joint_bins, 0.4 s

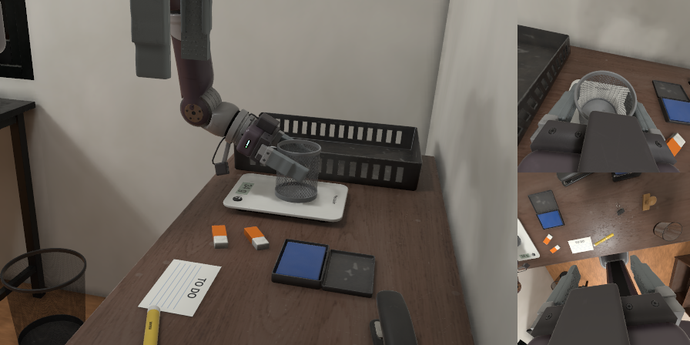R joints -36 39 -10 104 0 46 36, 409 63 347, 0 0 -100, 0 -100 0, 94. L joints 58 92 4 73 -63 -60 11, 473 531 81, 91 0 -42, 0 -100 0, 83. Torso joints 868. Camera 596 -408 428, -20 91 -36, 97 23 4

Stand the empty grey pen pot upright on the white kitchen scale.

128 128 128 128 128 128 128 255 128 129 128 127 128 128 128 255 128
